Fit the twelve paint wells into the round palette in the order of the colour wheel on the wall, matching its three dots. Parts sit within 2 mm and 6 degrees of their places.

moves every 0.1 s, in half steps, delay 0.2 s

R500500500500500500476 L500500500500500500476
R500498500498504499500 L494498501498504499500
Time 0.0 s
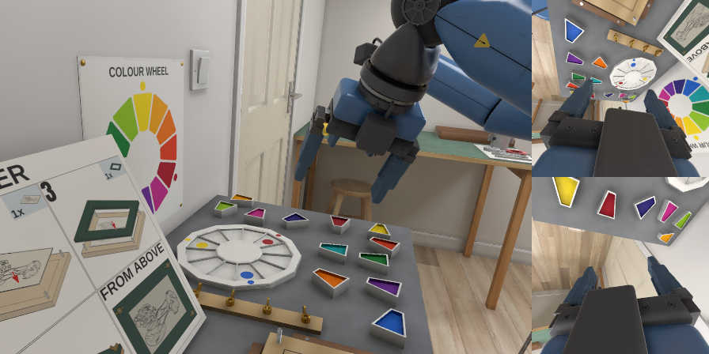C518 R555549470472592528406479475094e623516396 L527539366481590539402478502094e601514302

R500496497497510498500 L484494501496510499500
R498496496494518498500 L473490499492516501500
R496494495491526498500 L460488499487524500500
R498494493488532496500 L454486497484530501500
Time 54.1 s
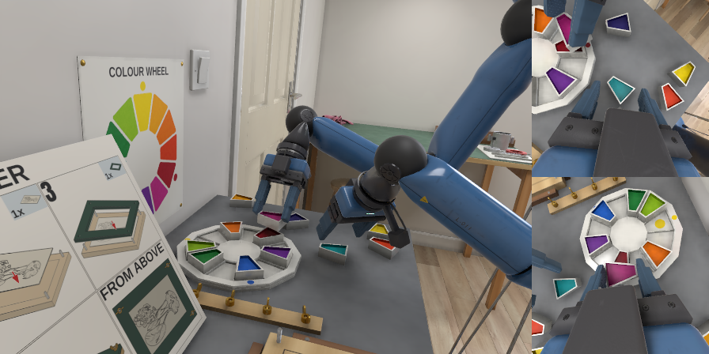C518 R509581432476579443408500539055e600558460 L544581420483580557596500528070e621564355

R508498476500464500500 L539500518501536498500
R508498476500464500500 L539498518502536501500
R507498475500464500500 L539498518502538501500
R507498475500464500500 L539500518501538498500
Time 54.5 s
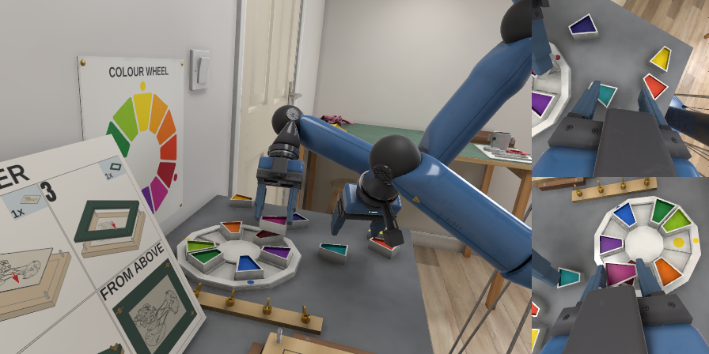C518 R511581427493579439401500512055e593555459 L552581424500580560600500500070e619564356

R507500478500466500500 L538500519501536498500
R506500479500470500500 L538500519500536500500
R505504484500478500500 L539498518500536500500
R505508491500484500500 L539498518501536498500
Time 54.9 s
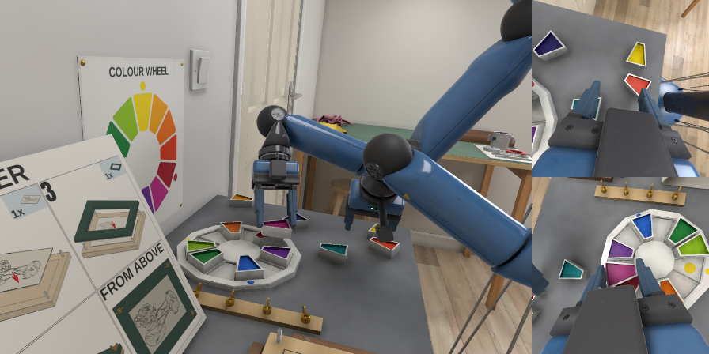C518 R512581421509579439401500485055e586551457 L561581428517579559596500472070e617563358

R502508497 L536500515501534498500
R500504500 L532502514500532500500
R500502500 L524508511500524500500
L517514508501516498500
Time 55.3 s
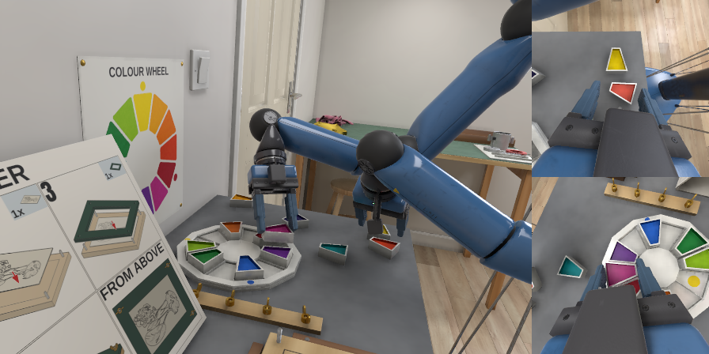C518 R513583420515579440403500476055e583548456 L569581432532579552585500448070e614562361

L509512505
L502506501
L500502500
hold
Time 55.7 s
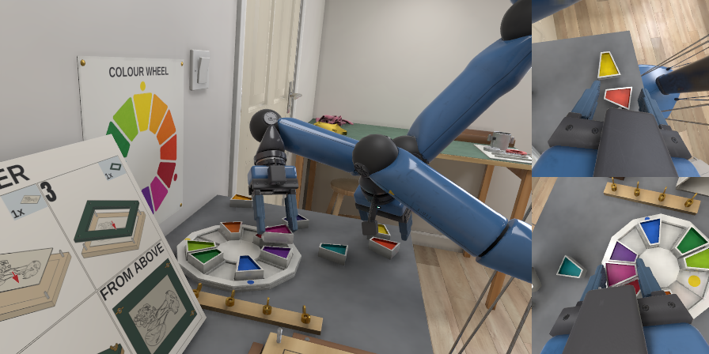C518 R513583420515579440403500476055e583549456 L572584434538579549579500439070e613562363

hold
R500510500 L501514498499500502500
R500522497 L500528497
R501526498 L498530499
R500522500 L500526500
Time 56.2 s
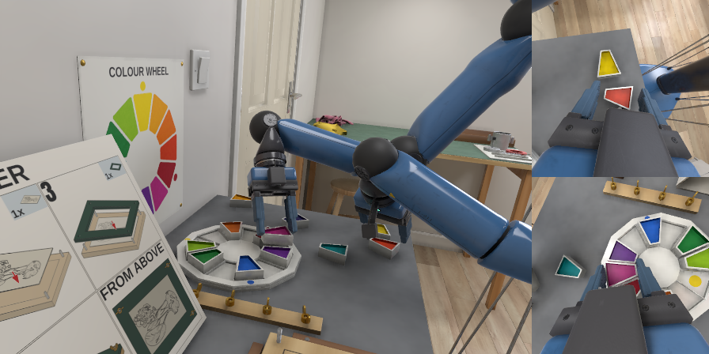C518 R513585420515579440403500476055e583549456 L572586434537579549579500439070e614562362

R500516500 L501518498
R502512501 L500510500
R502508501 L500504500
hold
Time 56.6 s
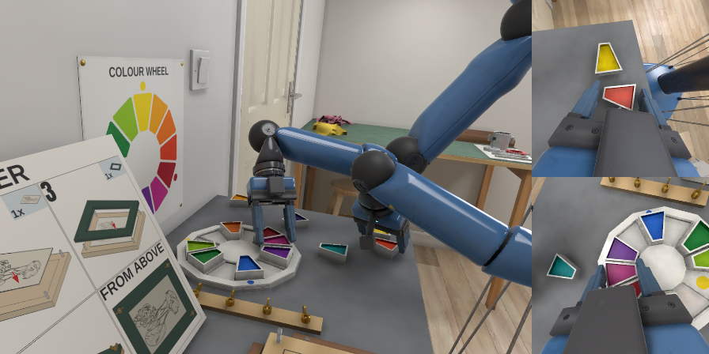C518 R513589419515579440403500476055e584549456 L572591433537579549579500439070e615563362

hold
hold
R500502500500500500515 L500500500500500500474
hold
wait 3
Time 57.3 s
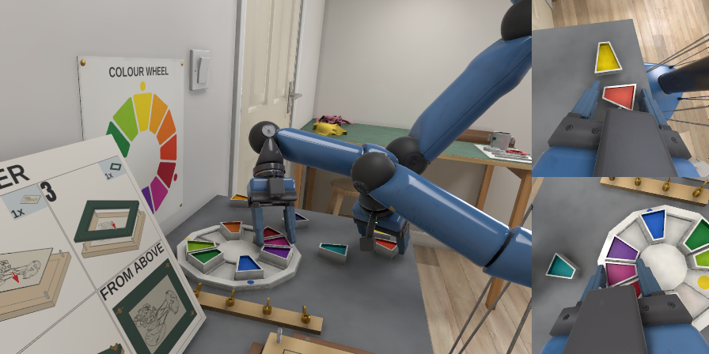C518 R513590419515579440403500476055e584549456 L572591433537579549580500439070e615563362

hold
hold
hold
hold
hold
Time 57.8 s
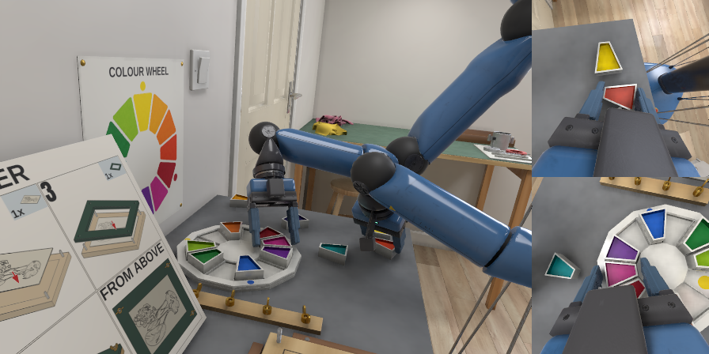C518 R513590419515579440403500476070e584549456 L572591433537579549580500439055e615563362

R500482500 L500486500
R500464503 L499470502
R495458516500504500500 L492458501500494500500
R487462536500508500500 L483456499498486499500
R479476562500512500500 L469466501500478500500
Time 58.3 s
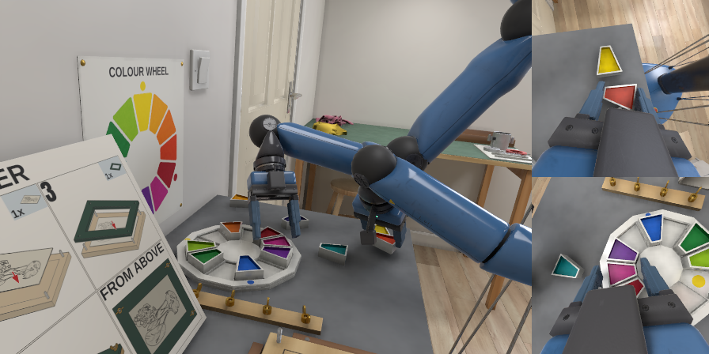C518 R513585420515579440403500476070e584549456 L572587434537579549580500440055e615562362

R471492584500518500500 L460480502500470500500
R467500596500520500500 L455492503500464500500
R466500603500520500500 L450498502500464500500
R466498603500522500500 L452500500500464500500
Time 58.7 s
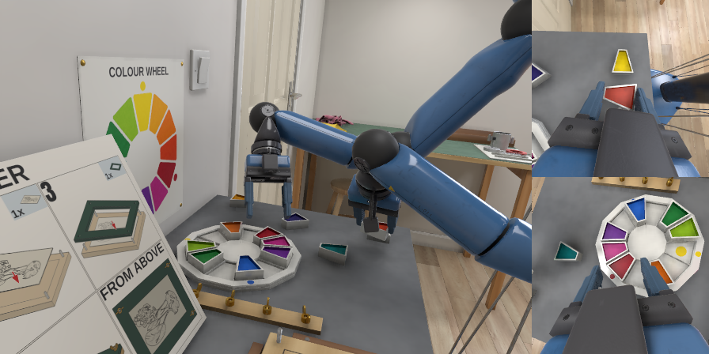C518 R508581432509579439401500486070e582547461 L566581434529579554588500453055e613562362

R466500603502522501500 L452500500500462500500
R464500601502522501500 L450500499500462500500
R466500600500522500500 L450498499499462502500
R468500597500520500500 L450498502500462503500
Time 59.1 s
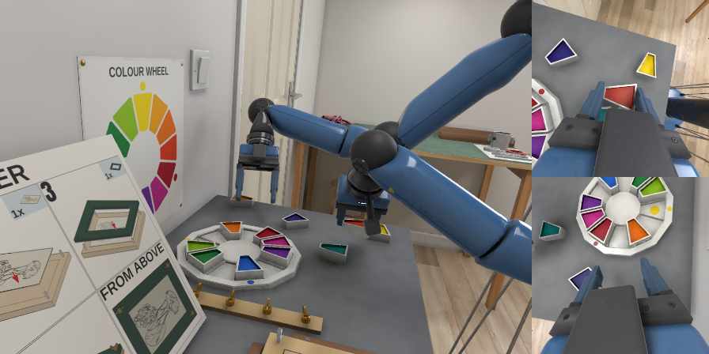C518 R500581458498579438400500504070e578543472 L553581434511579560599499483055e612562361

R470502588502518501500 L452500503502462501500
R477508566502514501500 L452500500500462500500
R487514543502510501500 L452498500499462502500
R494512521 L452498500499462502500
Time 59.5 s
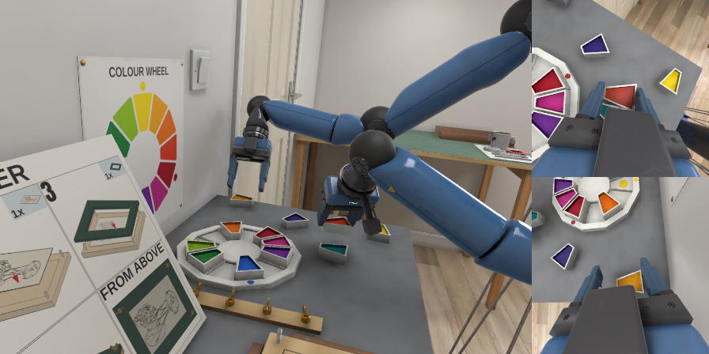C518 R494581476490578439401500517070e574536482 L544581434495579561600500509055e612562361

R498506506 L452500500500462500500
L452500500500464500500
L452498500500464500500
R501500498 L452498500500462500500
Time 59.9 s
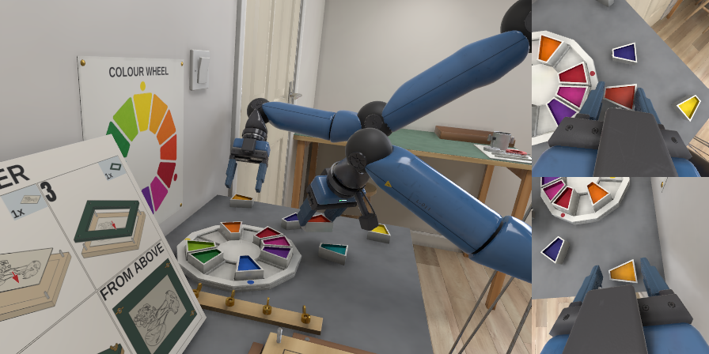C518 R492584482487579440402500521070e573533485 L531581435476579556592500540055e611561363

L452500500499462502500
L452498500500462503500
L452498500502462501500
L452500500500464500500
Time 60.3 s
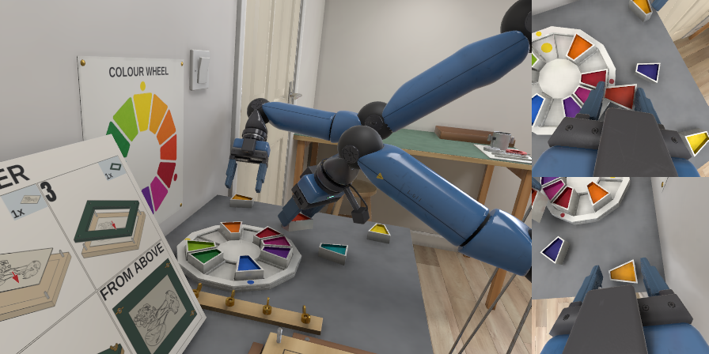C518 R492584482487579440402500521070e573534485 L520581435461580546576500565055e608560366

L449498501500464500500
L452498500500462500500
L453498502499462502500
L456498501499464502500
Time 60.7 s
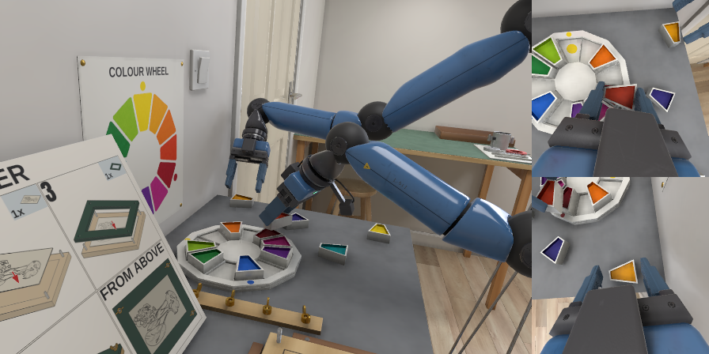C518 R492584482487579440402500521070e573534485 L509581435449579534555500583055e603557371

L460500499500470500500
L470504500500476500500
L480508500500484500500
L490508500
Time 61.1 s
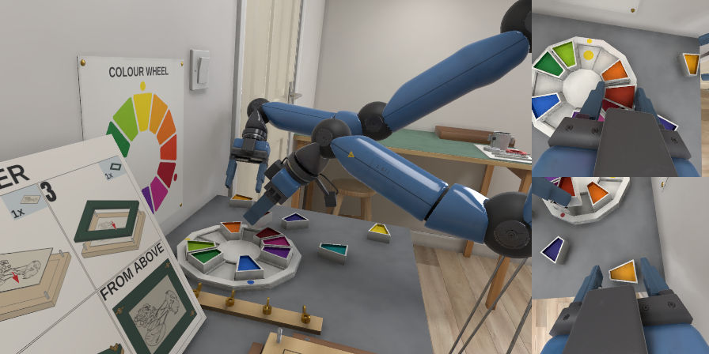C518 R492584482487579440402500521070e573534485 L500581435442579519532500595055e597553377

L497504500500498500500
hold
hold
hold
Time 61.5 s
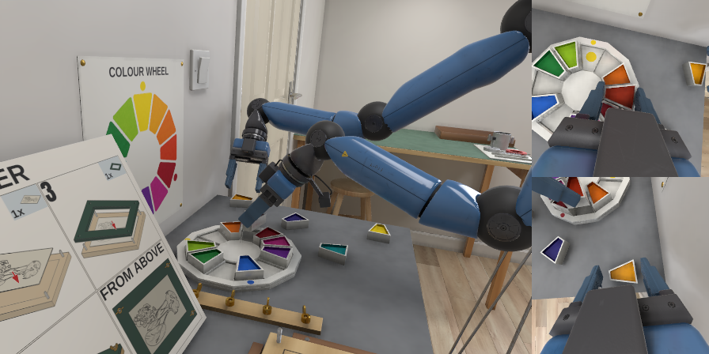C518 R492584482487579440402500521070e573534485 L498583435441579516527500596055e595551379

R500514500 L501512498
R500528500 L502524497
R502528501 L502526497500500503500
R502524501501500498500 L501520498
R500518500 L502516501
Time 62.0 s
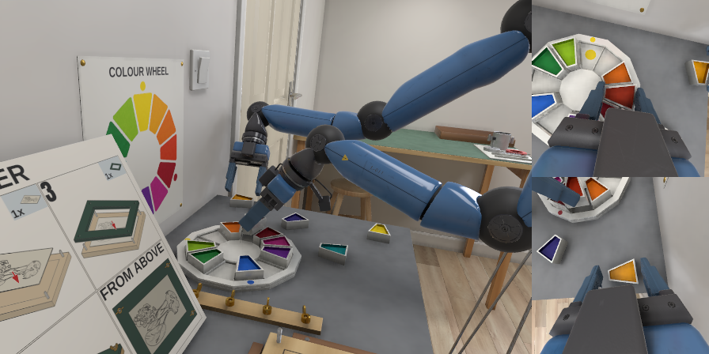C518 R492587482487579440402500521070e572533485 L498586435441579516527500596055e595551378

R501510498500500500500 L500512500
L500506500
hold
hold
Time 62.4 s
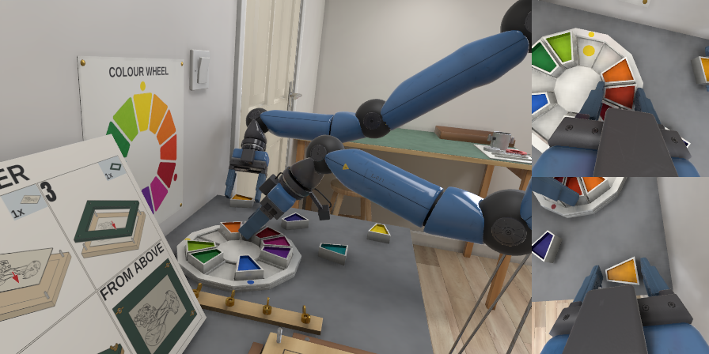C518 R492591482487579440402500521070e572532485 L498590435440579516527501596055e596552378

R500500500500500500474 L501502498498500499515
hold
hold
hold
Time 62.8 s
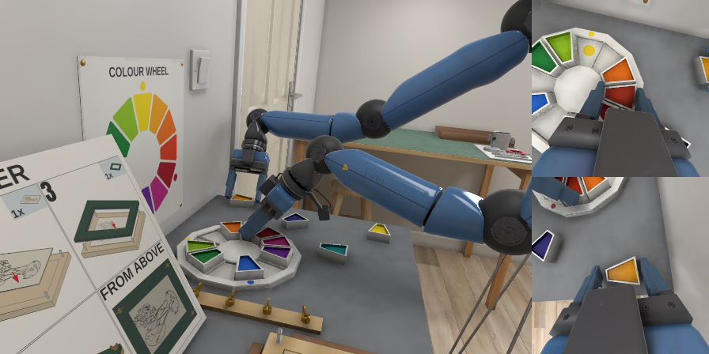C518 R492591482487579440402500521070e572532485 L498590435441579516527501596055e596552378

hold
hold
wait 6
R500486500 L500482500
R500470497 L502464497
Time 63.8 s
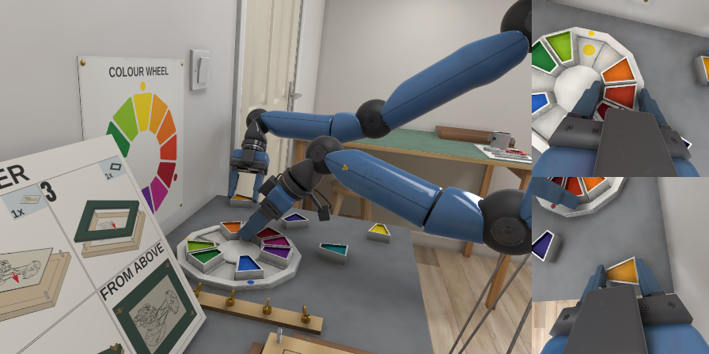C518 R492591482487579440402500521055e572532485 L498590435441579516527501596070e596552378

R497458485500504500500 L511458483502504501500
R494454468500510500500 L520464465501508498500
R490466444500516500500 L532472439500512497500
R485480425500522500500 L542478419500514500500
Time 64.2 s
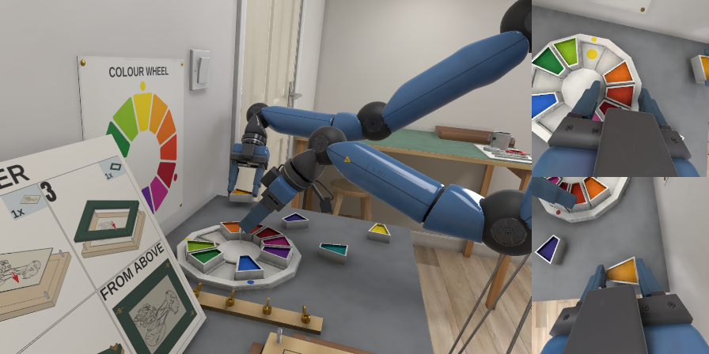C518 R491586481486579440403500522055e573534484 L499584434441579517528501596070e597553377

R482492415500526500500 L546478414500516500500
R482496413500528500500 L545472419500516497500
R482498413499528502500 L535476439500512497500
R480500414499528502500 L523484460498508499500
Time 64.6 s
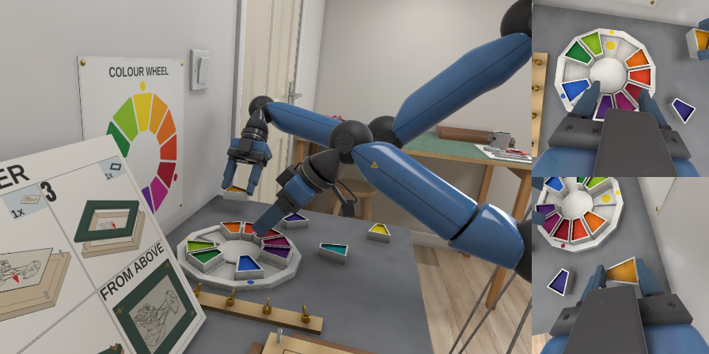C518 R488581466477580444407500538055e578542475 L507578418444579523538500592070e605559366

R480500414500528500500 L510494480
R482500415500528500500 L502502494500500500500
R482500418500526500500
R485500425500522500500
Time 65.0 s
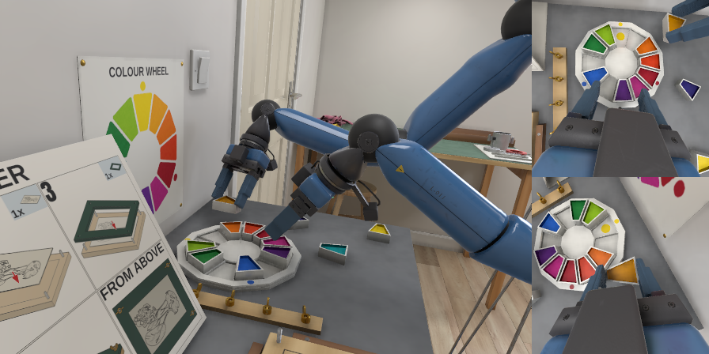C518 R484581447466580450418500557055e582547465 L513575408446580526544500590070e610561361

R490502444500518500500
R494508465500512500500
R497508485
R499506494499502502500
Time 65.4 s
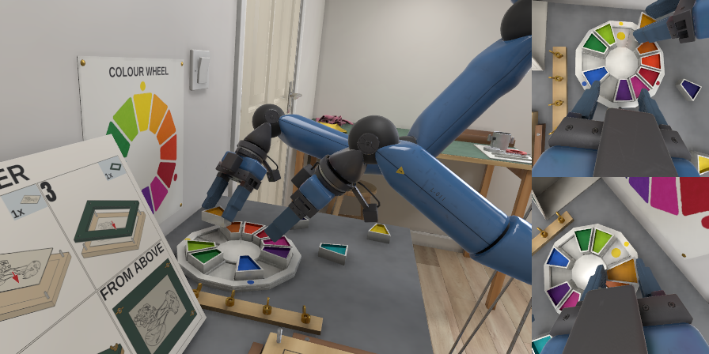C518 R481581431458580457429500570055e584549457 L513575408446580526544500590070e610561361

hold
R502500501500500500500
hold
hold
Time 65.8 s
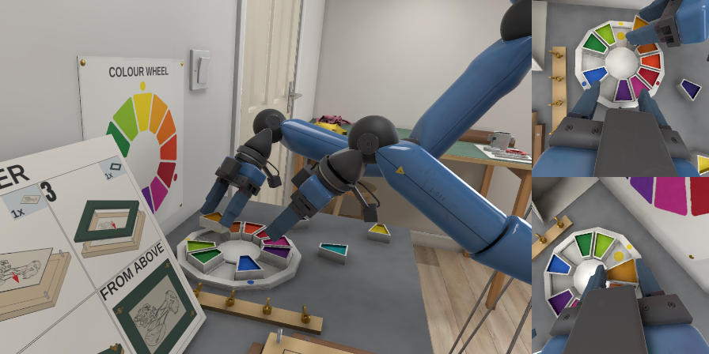C518 R480583429456579458431500572055e585550455 L513575408446580526544500590070e610561361

R500510500
R500522500
R503524500
R503522500
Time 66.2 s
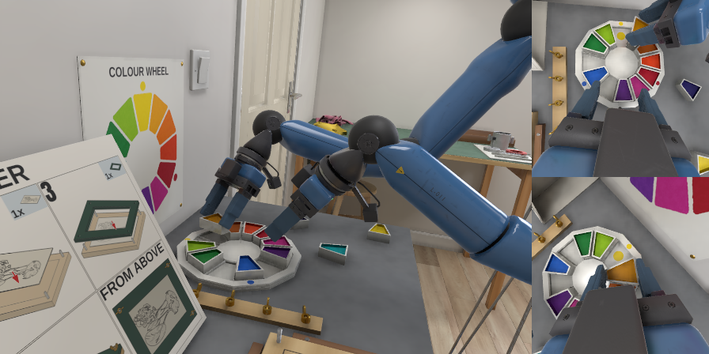C518 R480584429456579458431500572055e585550456 L513575408446580526544500590070e610561361

R500516500
R500512500
R500506500
hold
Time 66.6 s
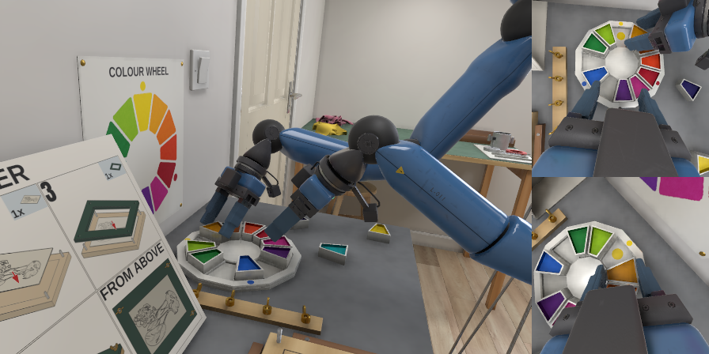C518 R480589429456579458431500572055e586550456 L513575408446580526544500590070e610561361

hold
R500500500500500500515
hold
hold
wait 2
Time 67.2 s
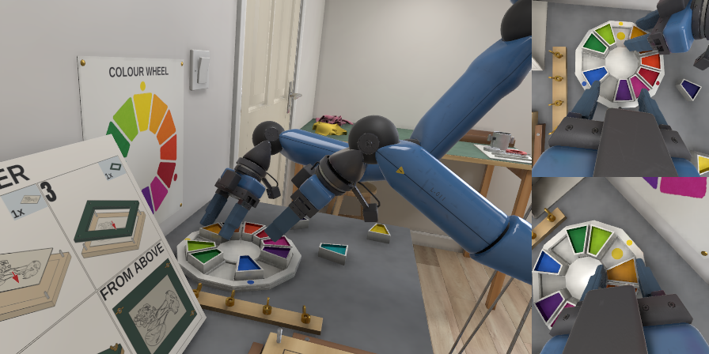C518 R480590429456579458431500572057e586550456 L513575408446580526544500590070e610561361

hold
R500490500 L503500510500502500500
R500472500 L506504525500508500500
R501462511500502500500 L510508549498514499500
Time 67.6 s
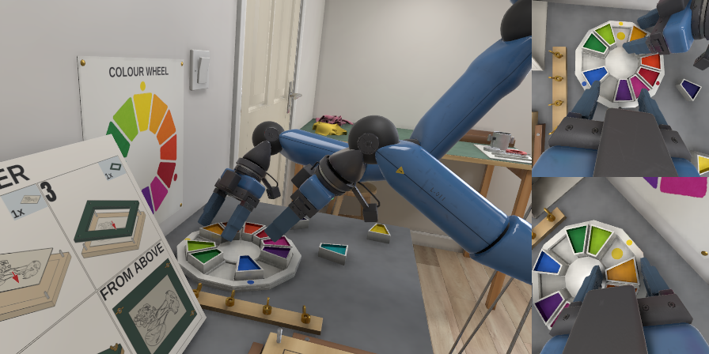C518 R480590429456579458431500572070e586550456 L513575408446580526544500590070e610561361

R501464528500504500500 L515512572498520499500
R501472554500508500500 L517512589498526499500
R502476580499514502500 L521516597500528497500
R502478595498516503500 L521514600501530498500
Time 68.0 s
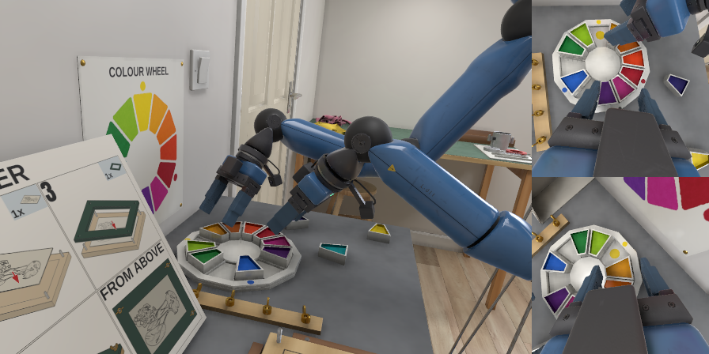C518 R480582433455579459432500574070e585550457 L515577421450581532555500584070e609561364

R502474595498516503500 L521514600500530500500
R503474581499514502500 L521510597498528499500
R500480558500510500500 L520506589498526499500
R500488533500506500500 L515506572500522500500
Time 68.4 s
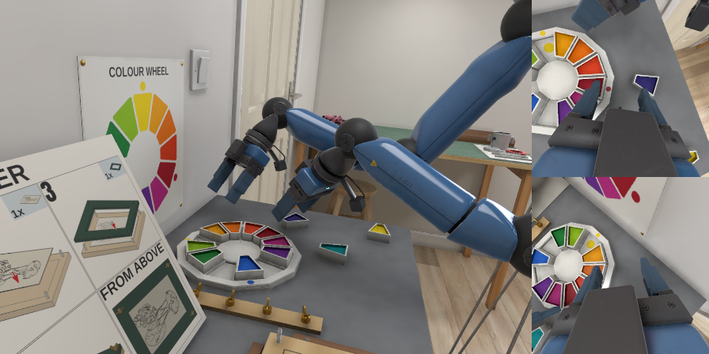C518 R481577453449578463442500581070e587551463 L520581443459581542572500569070e605558371

R500496513 L511512551501516498500
R500502500 L508514529501508498500
L504508511
R500500500 L502504501
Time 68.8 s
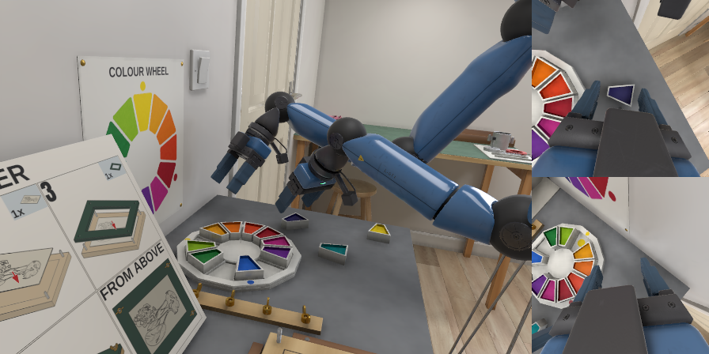C518 R481575459448578465445500583070e587551466 L523583457467582547581500558070e601554378

hold
hold
hold
L500514500
L500528500
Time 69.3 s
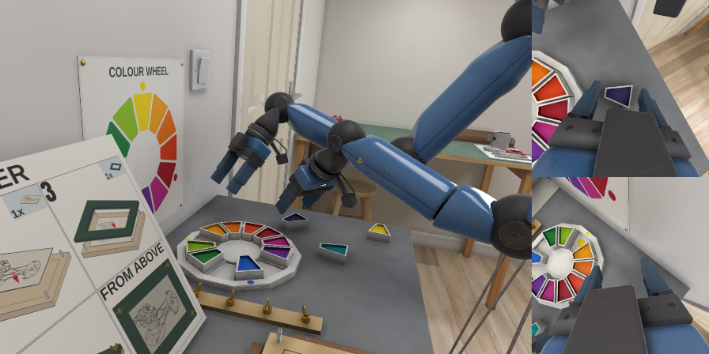C518 R481575459448578465445500583070e587551466 L523584458467582547581500558070e601554378

L501530498
L500524500499502502500
L500518500
L500510500500500500500
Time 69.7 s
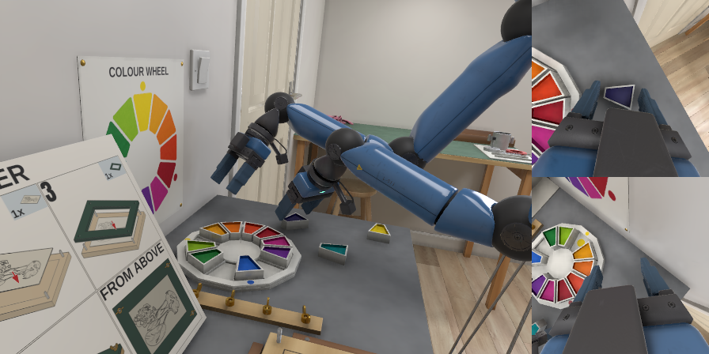C518 R481575459448578465445500583070e587551466 L523589458467582547581500558070e602554378

hold
hold
L500498500500500500474
hold
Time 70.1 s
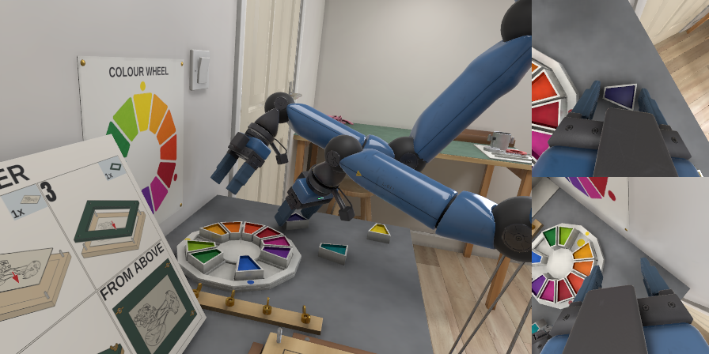C518 R481575459448578465445500583070e587551466 L523591458467582547582500558070e602554378

hold
hold
hold
hold
hold
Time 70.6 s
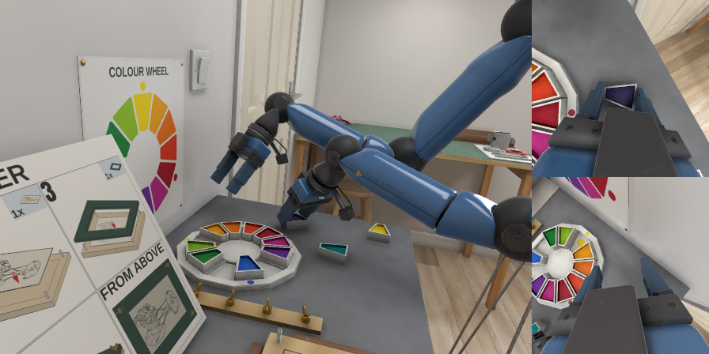C518 R481575459448578465445500583070e587551466 L523591458467582547582500558056e602554378

hold
L500486500
L500472497
L499458492500506500500
L497454485500514500500
L491464473500522500500
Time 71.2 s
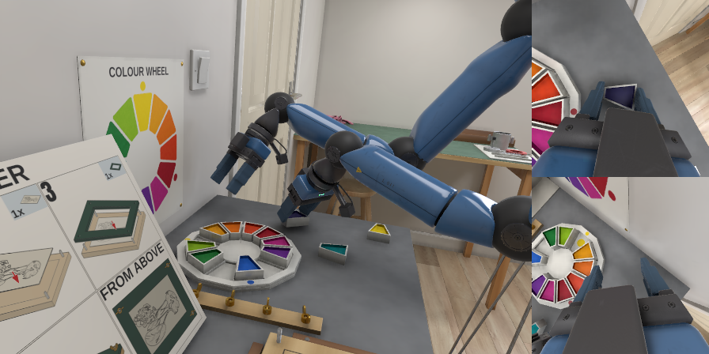C518 R481575459448578465445500583070e587551466 L523589458467582547582500558055e601554378

L489480461500528500500
L489492456500532500500
L489498456500534500500
L487500455500534500500
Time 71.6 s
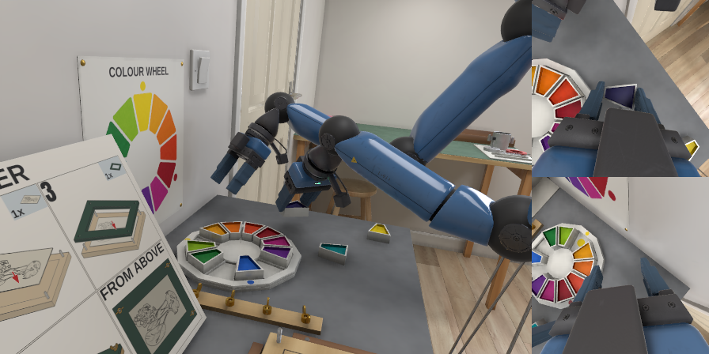C518 R481575459448578465445500583070e587551466 L521581452474582551590500544055e598554376

L487500455500536500500
L487498455500536500500
R502500497 L489498456500534500500
R516502489500496500500 L490500454500534500500
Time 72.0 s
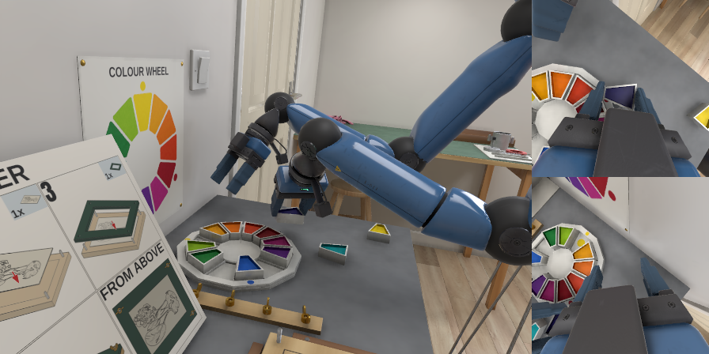C518 R481575459448578465445500583070e587551466 L519581442489582556598500519055e593553371

R533504480501490498500 L488500453500536500500
R553506468501482498500 L488500453498536499500
R569508457501476498500 L487498455498534499500
R579510450501474498500 L489498456500534500500
